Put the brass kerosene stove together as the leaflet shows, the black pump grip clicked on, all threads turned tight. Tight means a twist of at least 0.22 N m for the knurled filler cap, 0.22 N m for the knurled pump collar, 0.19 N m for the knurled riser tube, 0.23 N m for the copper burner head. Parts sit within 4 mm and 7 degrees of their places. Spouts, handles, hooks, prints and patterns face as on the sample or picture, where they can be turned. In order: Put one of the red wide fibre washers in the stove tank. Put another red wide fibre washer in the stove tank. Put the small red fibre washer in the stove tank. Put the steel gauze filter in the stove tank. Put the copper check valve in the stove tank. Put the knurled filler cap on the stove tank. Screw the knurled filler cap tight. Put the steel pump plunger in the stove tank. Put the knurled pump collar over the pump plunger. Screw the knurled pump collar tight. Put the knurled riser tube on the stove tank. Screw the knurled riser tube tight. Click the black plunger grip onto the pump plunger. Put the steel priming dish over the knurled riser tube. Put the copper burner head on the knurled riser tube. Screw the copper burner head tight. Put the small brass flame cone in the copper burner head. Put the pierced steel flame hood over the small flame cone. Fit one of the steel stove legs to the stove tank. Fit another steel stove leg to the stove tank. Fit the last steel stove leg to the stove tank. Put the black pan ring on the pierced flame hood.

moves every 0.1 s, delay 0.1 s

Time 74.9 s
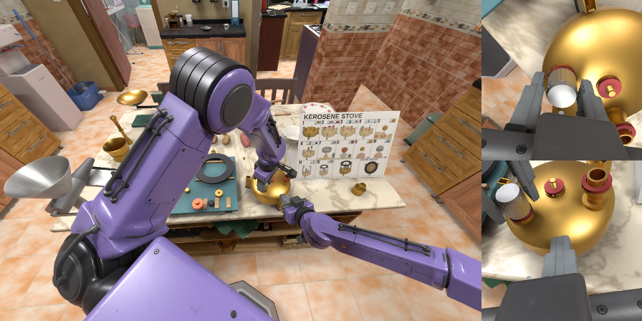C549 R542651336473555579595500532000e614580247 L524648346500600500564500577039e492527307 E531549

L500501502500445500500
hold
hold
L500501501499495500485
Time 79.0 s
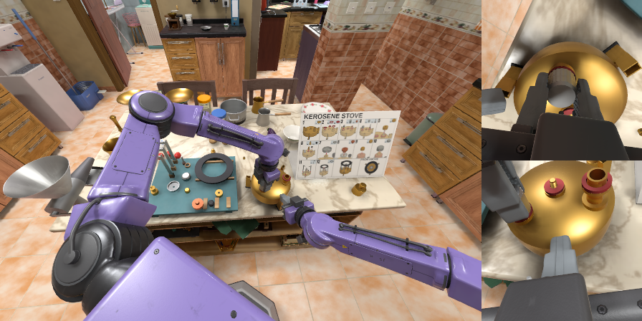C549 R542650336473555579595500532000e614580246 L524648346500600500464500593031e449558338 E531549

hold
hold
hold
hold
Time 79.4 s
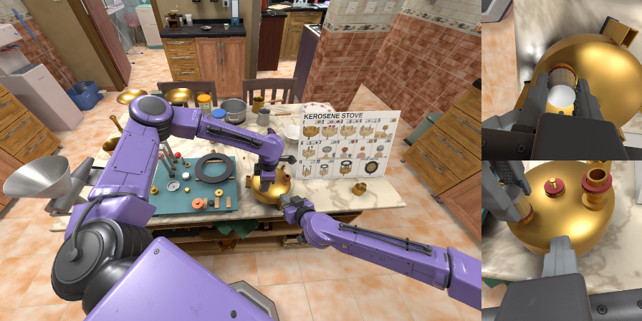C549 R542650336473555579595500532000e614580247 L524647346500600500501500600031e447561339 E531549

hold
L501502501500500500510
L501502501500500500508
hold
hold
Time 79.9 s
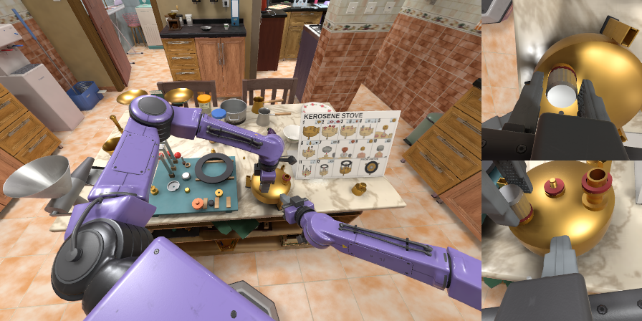C549 R542650336473555579595500532000e614580247 L524648346500600500502500600041e447561339 E531549

L500501502500496500500
L500501502500477500500e501497500
L500501502500455500500
L500501501500436500500
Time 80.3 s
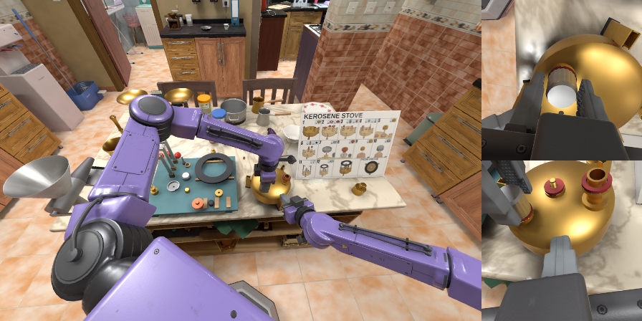C549 R542650336473555579595500532000e614580247 L524648346500600500492500600039e447561339 E531549

L500501501499426500500e508483497
L500501501499422500500e508484497
L500500502499420500500
L501500502500420500500
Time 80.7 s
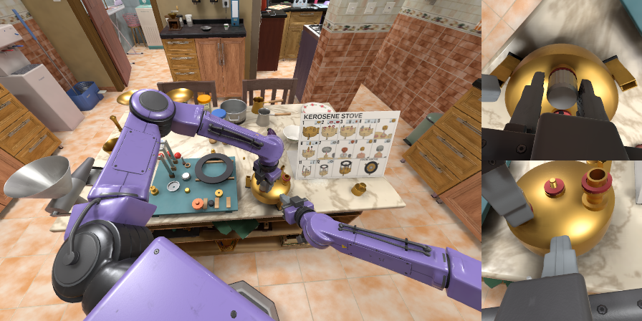C549 R542651336473555579595500532000e614580247 L524648346500600500435500576039e449557338 E531549

L501501502500420500500e512481495
L501501502500420500500
L500501502500420500500
L500501502499420500500e515479492
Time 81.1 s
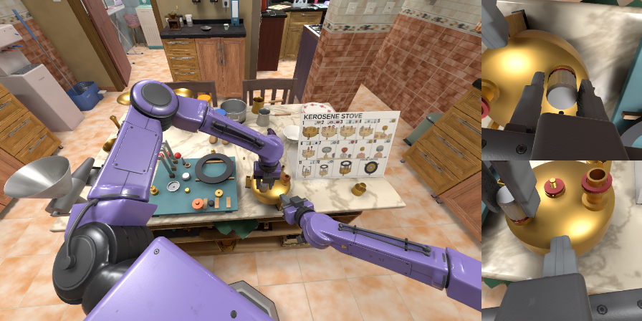C549 R542651336473555579595500532000e614580247 L524648346500600500400500494039e453551337 E531549

L500501502499420500500
L500501502499420500500e518479490
L501501502500420500500
L500501502500420500500e521478487
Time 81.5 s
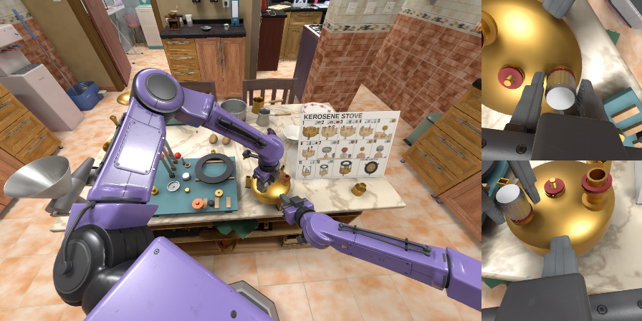C549 R542651336473555579595500532000e614580247 L524648346500600500437500423039e457544334 E531549

L500501502500420500500
L500501502499420500500
L500501502499420500500
L500501503499420500500e526481481
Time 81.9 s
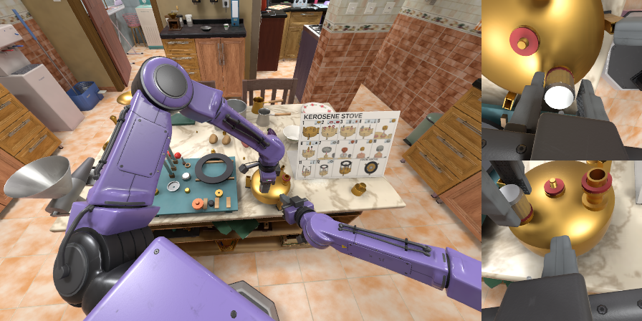C549 R542651336473555579595500532000e614580247 L524648346500600500503500400039e464538330 E531549

L500501503500420500500
L500501502500420500500
L501501502500420500500e528486478
L501501502500420500500
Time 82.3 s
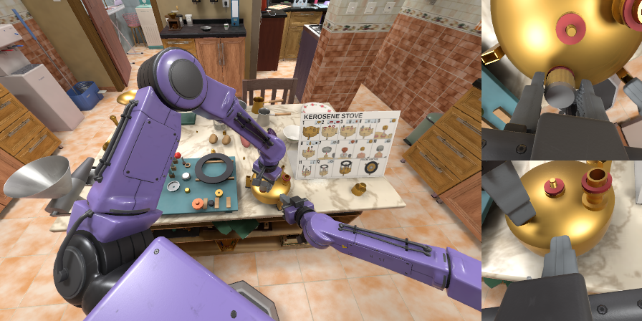C549 R542651336473555579595500532000e614580247 L524648346500600500582500443039e472532324 E531549

L501501502499420500500
L500501503499420500500
L500501502500420500500
L500501502500420500500e526495478
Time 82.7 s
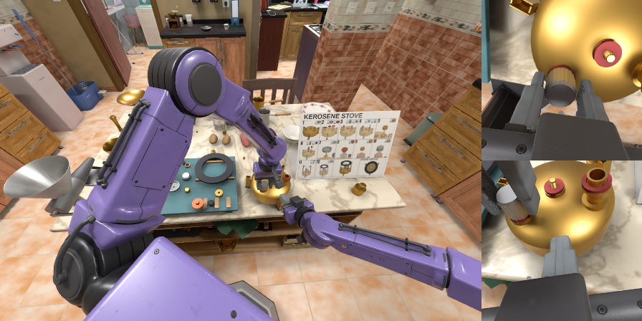C549 R542651336473555579595500532000e614580247 L524648346500600500598500521039e481528317 E531549

L501501502500424500500
L500501502500443500500
hold
L500501502500485500500
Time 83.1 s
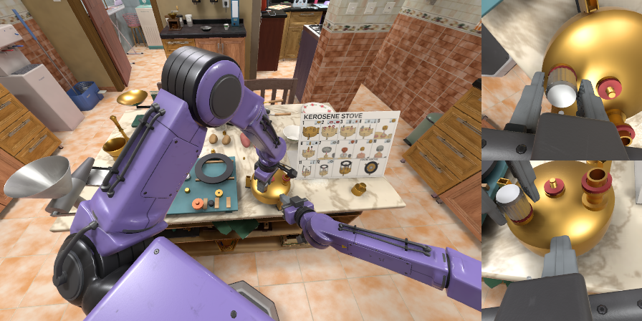C549 R542651336473555579595500532000e614580247 L524648346500600500558500581039e488527311 E531549

L500501502500495500486
hold
hold
hold
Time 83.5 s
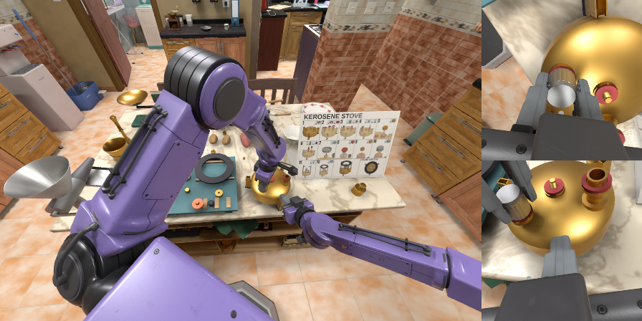C549 R542651336473555579595500532000e614580247 L524648346500600500552500586031e489527309 E531549

L500501502500504500500
L500501502500523500500
L500501502500546500490
L500501502500565500500
L501501502500575500500e474505523
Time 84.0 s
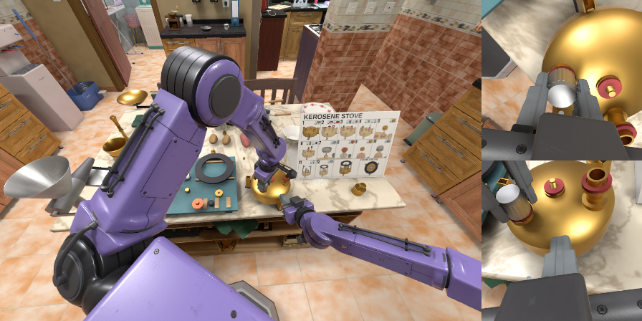C549 R542651336473555579595500532000e614580247 L524648346500600500571500571031e488527311 E531549

L501501502500579500500
L501501502499581500500
L501501502499581500500
L501501502499581500500
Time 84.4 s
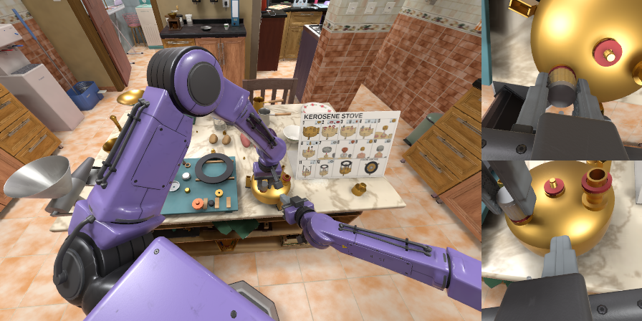C549 R542651336473555579595500532000e614580247 L524648346500600501600500498031e480528317 E531549

L501501502499581500500e470516525
L502501502500580500500
L502501502500574500500
L502501502500567500500e475519519
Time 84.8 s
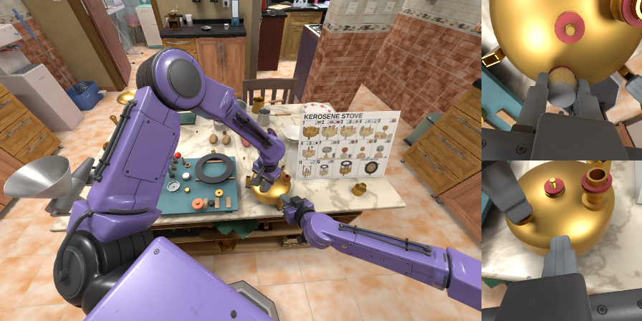C549 R542651336473555579595500532000e614580246 L524648346500600500566500425031e472532324 E531549

L502501502500562500500
L502501501500559500500
L502501501500558500500
L502501501500557500500e483518512
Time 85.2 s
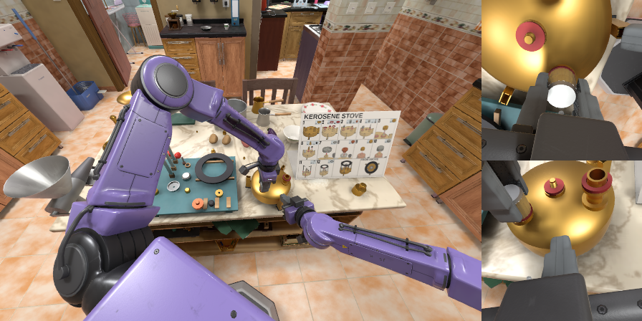C549 R542650336473555579595500532000e614580246 L524648346500600500506500400031e465537329 E531549

L502501501500557500500
L502501501500557500500
L502501501500557500500
L502501501500557500500e487518509
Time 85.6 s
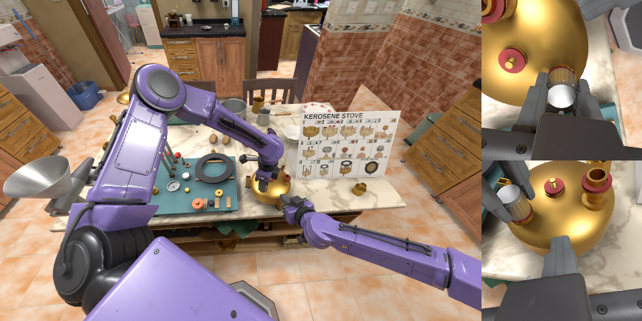C549 R542650336473555579595500532000e614580246 L524648346500600500450500413031e459542333 E531549

L502501500500557500500
R501501501500500500500 L501501501500495500500
hold
hold
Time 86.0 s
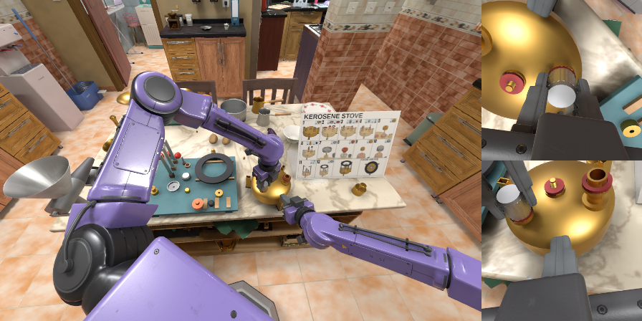C549 R542651335473555579595500532000e614580246 L524648346500600500421500438031e456546335 E531549

hold
R499501500
L499501501500498500500
R498503499 L500501501500508500500
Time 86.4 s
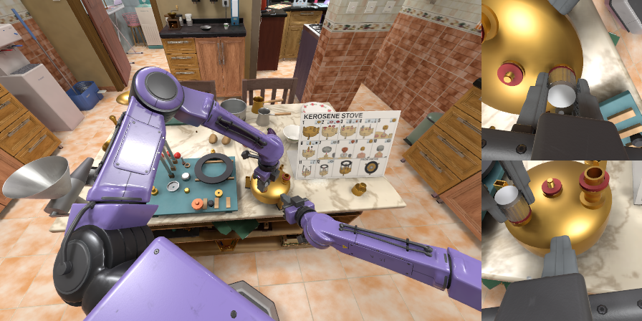C549 R542650336474555579595499532000e614580246 L524648346500600500435500424031e457544333 E531549

R498505499 L500501501500519500500
R499508499 L500501500500521500500
R500510500
L499501498500510500500
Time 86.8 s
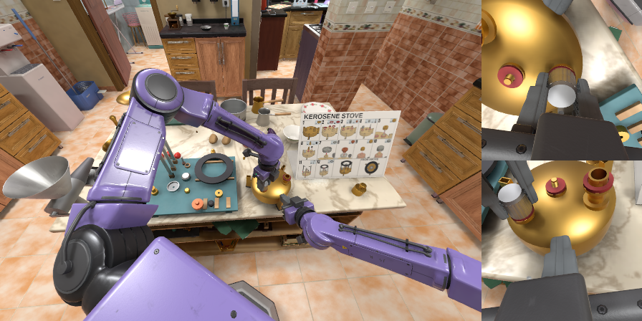C549 R542651335473554579595499532000e614580246 L524648347500600500426500433031e457544334 E531549

hold
hold
hold
hold
L500501501500500500500
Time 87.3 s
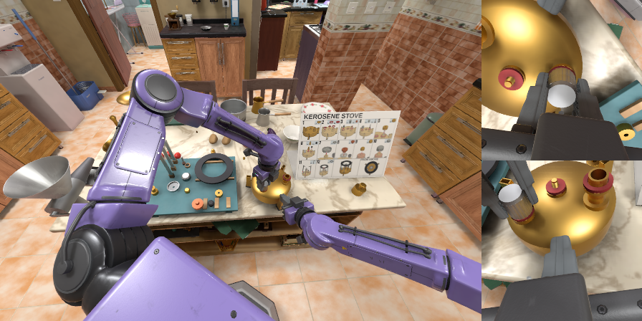C549 R542651336473553580595500532000e614581246 L524648347500600501423500436031e457545334 E531549

hold
hold
hold
L500501501
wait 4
L500501501500500500510
L500501501500500500509
hold
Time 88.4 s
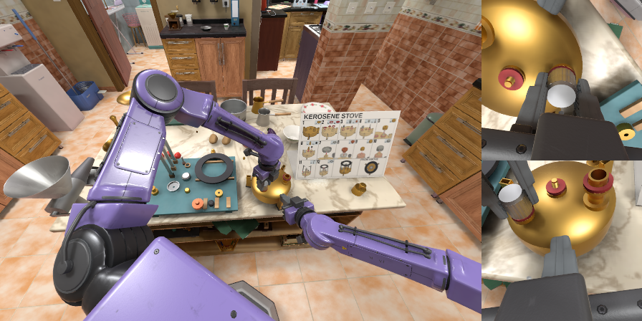C549 R542651336473553580595500532000e614581246 L524648347500600501423500436041e457545334 E531549

hold
L501501502
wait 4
L501502503499502500500
L501502503499503500500
hold
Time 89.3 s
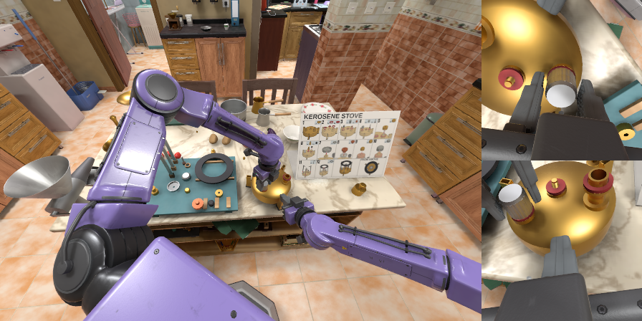C549 R542651336473553580595499532000e614581246 L524648347500600501423501436040e457545334 E531549

hold
hold
hold
Le496507503
Le488517507
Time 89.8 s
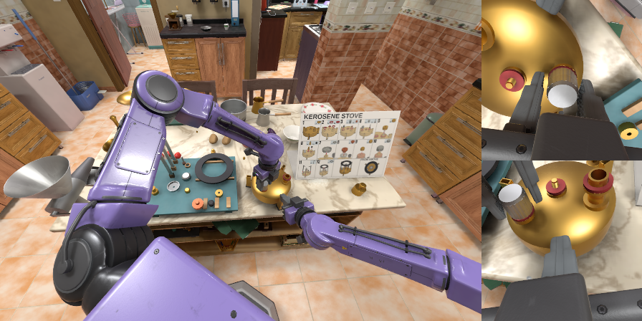C549 R542651336473553580595499532000e614581246 L524648348500600500421500438040e457546335 E531549

Le481528510
L500502502e477538512
Le475543511
Le477546509
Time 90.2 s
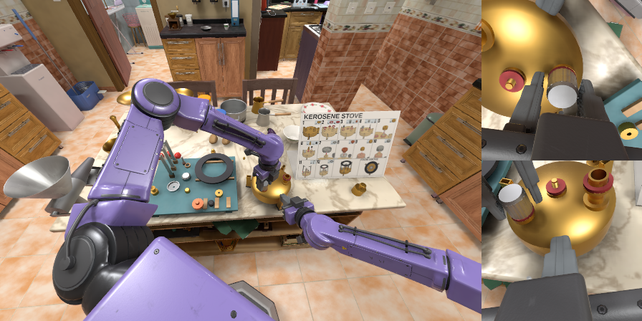C549 R542651336473553580595499532000e614581246 L525648347500600500421500438040e453552337 E531549

Le479544506
Le484542504
hold
hold
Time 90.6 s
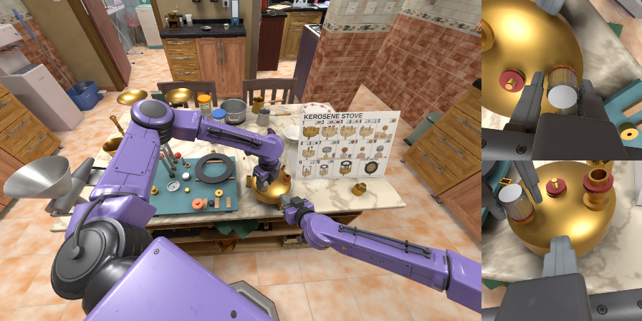C549 R542651336473553580595499532000e614581246 L525649347500600500421500438040e446565339 E531549

hold
L500501502
hold
hold
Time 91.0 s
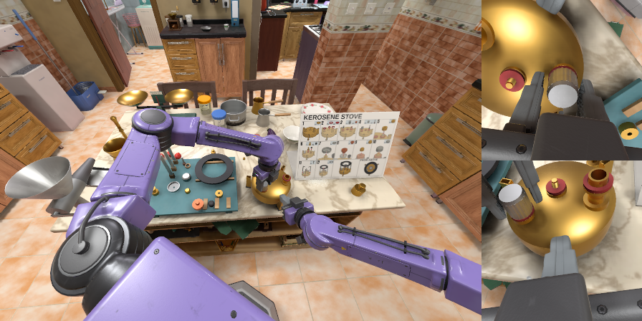C549 R542651336473553580595499532000e614582246 L524649348500600500421500438040e445570340 E531549

hold
L500492500
L500482499
L500468499e493486498
L499457500e494483498
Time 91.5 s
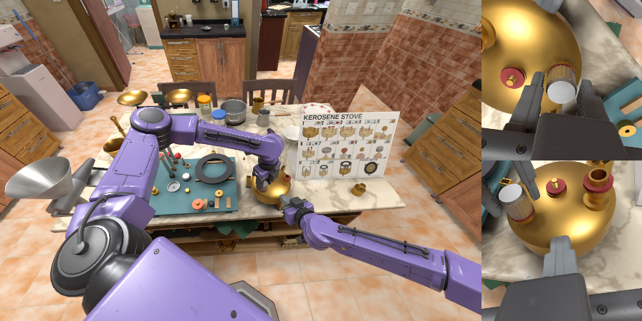C549 R542651336473553580595499532000e614582246 L524647347500600500421500438040e444569339 E531549

L494450503499498500500e487479496
L486447508499494501497e482478495
L471457515499488500500
L456471521500482501500
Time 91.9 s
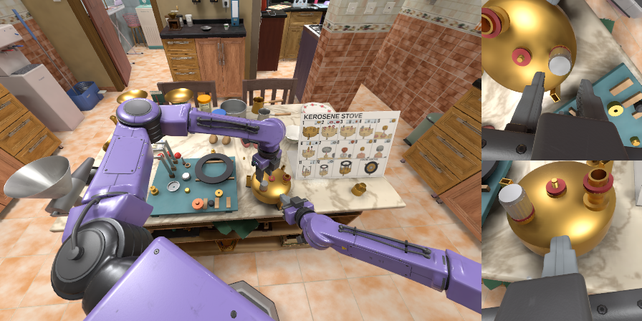C549 R542651336473553580595499532000e614581246 L522631348500600500423500436037e441562339 E531549

L444488527500477500500
L437501530500474501500
L434509531499472500500e446511481
L432513532499471501497
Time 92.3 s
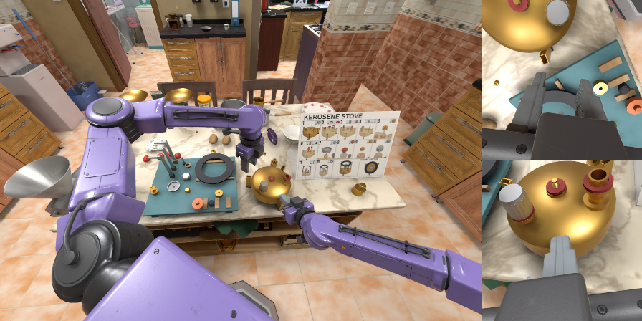C549 R542651336473553580595499532000e614581246 L506626355500600500440501420037e428559335 E531549

L432514532499471501500
L432514532500471501500
L432514532500472500500
L432514532500472500497
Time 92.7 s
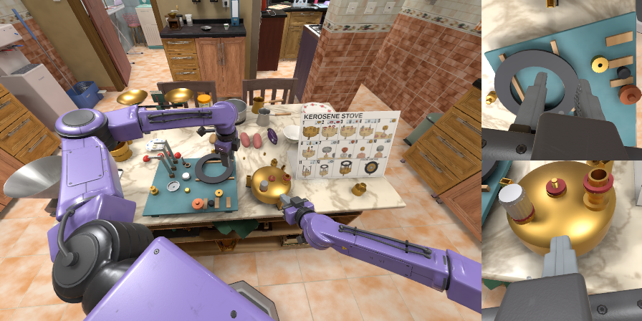C549 R542651336473553580595499532000e614581246 L486630364500600500466500406034e413563329 E531549

L432515532500472500500
L432515532500471501500
L432515532500471501500
L432514532500471501497
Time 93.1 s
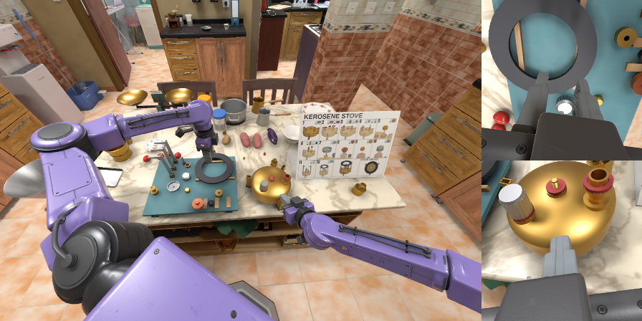C549 R542651336473553580595499532000e614581246 L466634374501600500495500400031e403567322 E531549

L432514531499472501500
L433515531500472501500
L437517529500474500500
L443519527500476500500
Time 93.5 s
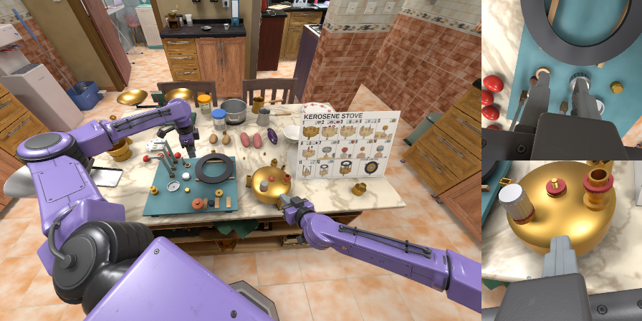C549 R542651336473553580595499532000e614581246 L448637381500600500520499402028e397570317 E531549

L456520521500482500500
L469520515500487501500
L483516509
hold
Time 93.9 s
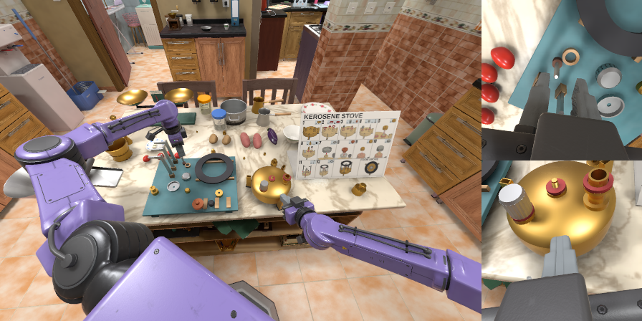C549 R542651336473553580595499532000e614581246 L432643388501600500542499409028e396571315 E531549

hold
hold
hold
L501512501500501500488
L501522501500503500500
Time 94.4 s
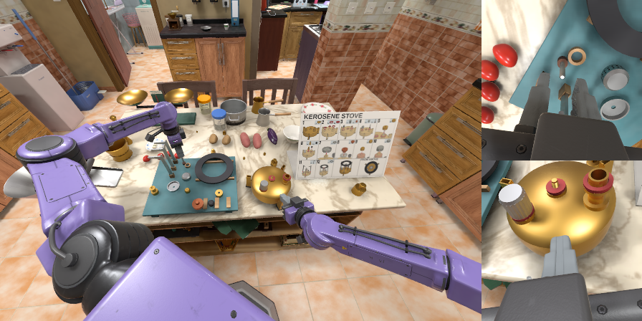C549 R542651336473553580595499532000e614581246 L431645389500600500544500410028e396571316 E531549

L501530501
L500530502
L500523502
L501515501
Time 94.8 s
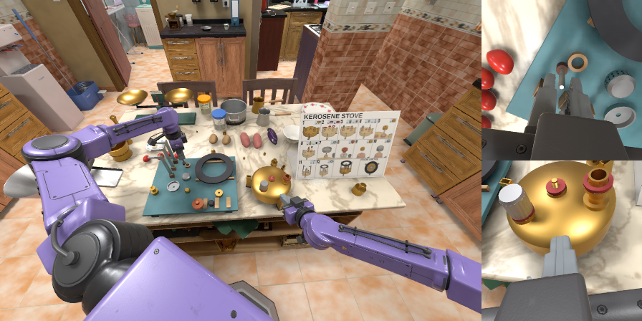C549 R542651336473553580595499532000e614581246 L431651389500600500541500409016e398571317 E531549

L501508501
hold
hold
L500501502500500500484
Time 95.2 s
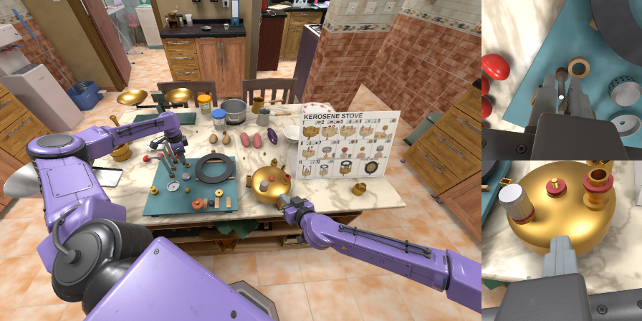C549 R542651336473553580595499532000e614581246 L431655389500600500541500409016e398572318 E531549

hold
hold
hold
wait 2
L501493501
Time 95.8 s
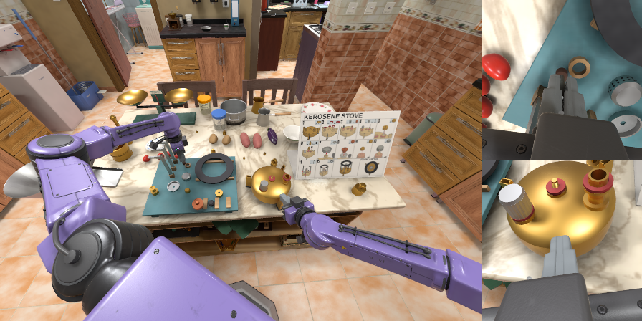C549 R542651336473553580595499532000e614581246 L431655389500600500541500409006e398572318 E531549

L503484501
L514476498
L528473494
L546475489e502497504
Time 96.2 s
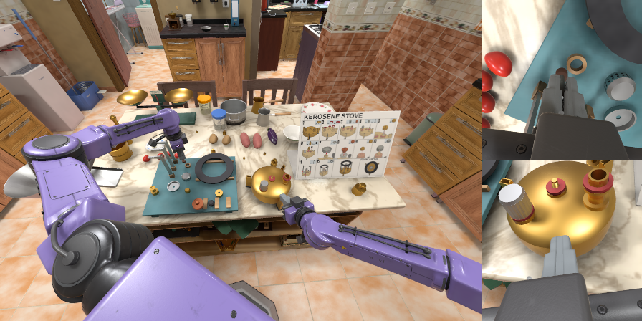C549 R542651336473553580595499532000e614581246 L433650389500600501541500409006e398571317 E531549

L559479485e508497510
L568484482
L573487481
L575488480
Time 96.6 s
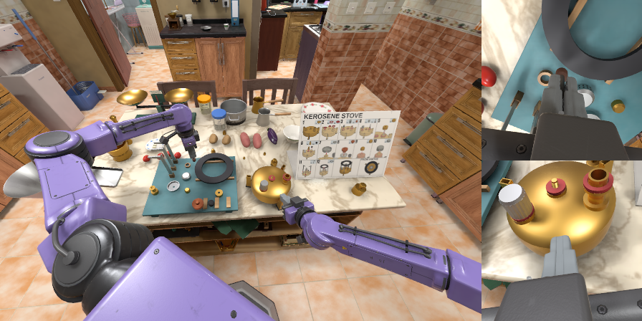C549 R542650336473553580595499532000e614581246 L449643384500600501541501409006e399570319 E531549

L576488481
L576488481
L576489480e537488525
L576489480
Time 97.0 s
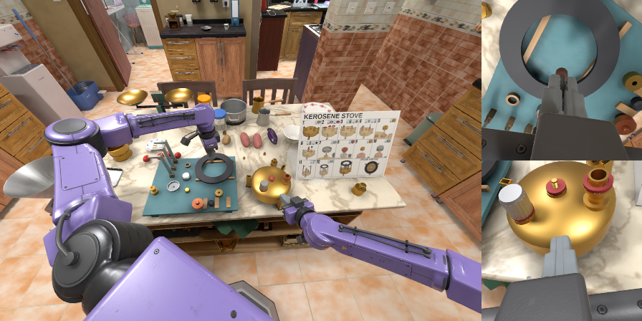C549 R542650336473553580595499532000e614581246 L471639378500600501541501409006e407566325 E531549

L575489480
L575488480
L576488480e552487520
L576488481e556489518
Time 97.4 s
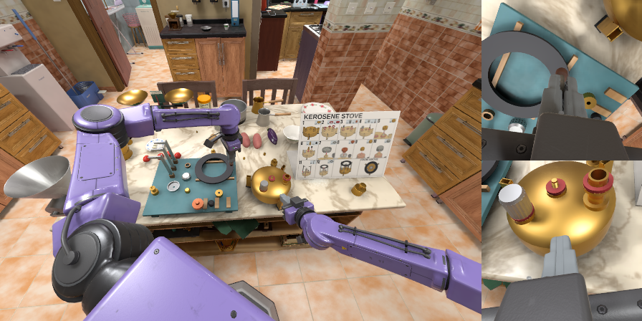C549 R542651336473553580595499532000e614581246 L494636371500600500541500409006e420563332 E531549

L576489480
L576489481
L576489480
L576489480e564491503
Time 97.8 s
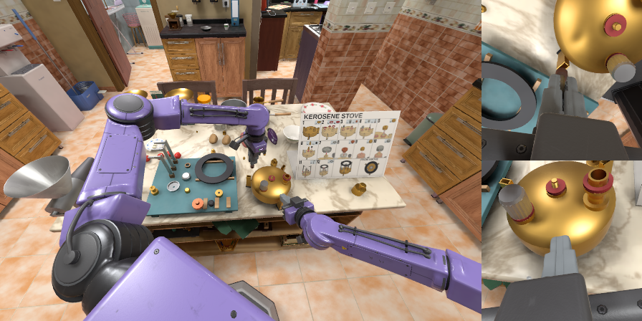C549 R542651336473553580595499532000e614581246 L516632365499600500541500409006e437559337 E531549

L575489480e564497500
L570493481
L563498483
L549504488
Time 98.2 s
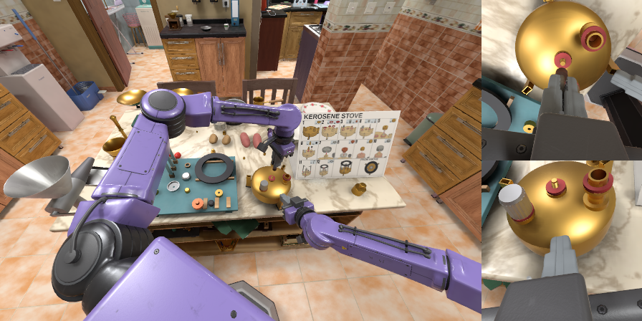C549 R542650336473553580595499532000e614581246 L538629359499600500541500409006e457557338 E531549

L535509492
L520510497
hold
hold
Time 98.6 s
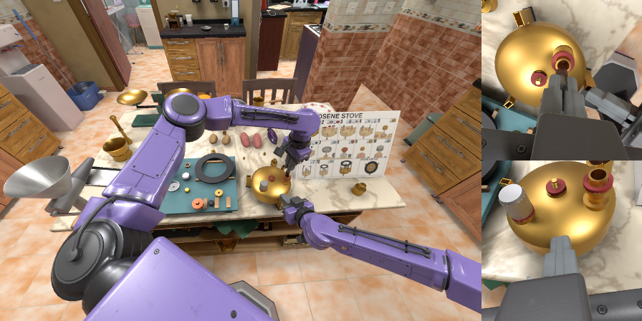C549 R542650336473553580595500532000e614581246 L548630356500600500541500409006e469558336 E531549

hold
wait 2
L500504502
L500506502
L500508502
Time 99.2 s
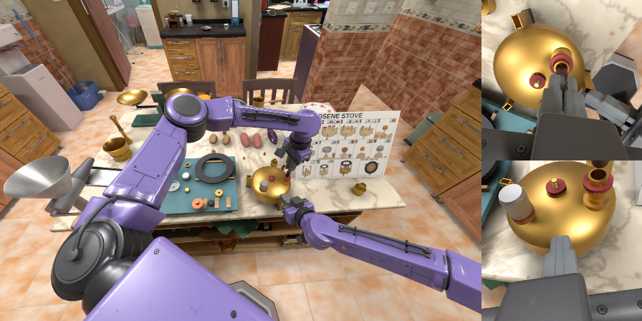C549 R542651336473553580595499532000e614581246 L549631356500600500541500409006e470558336 E531549

L500509502
L501510502
L501510501
L501510501
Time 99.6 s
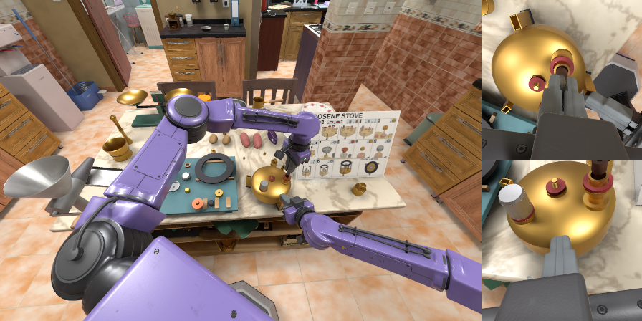C549 R542651336473553580595499532000e614581246 L549633356500600500541500409006e470559336 E531549

L500509501
L500509502
R500501502500500500500 L500501502
hold
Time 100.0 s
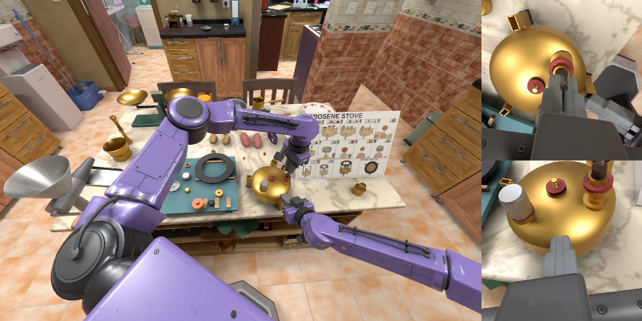C549 R542651336473553580595499532000e614581246 L549635356500600501541500409006e470560336 E531549

hold
hold
R500501501
hold
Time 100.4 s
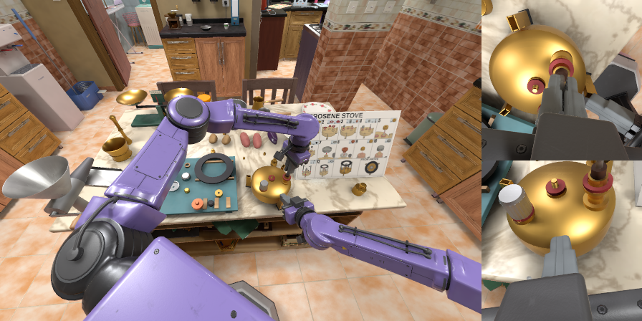C549 R542650336473553580595500532000e614581245 L549635355500600500541500409006e470559335 E531549

L500500500
R500503500 L500504500
R500504500 L500507500
L500510500
L500514500
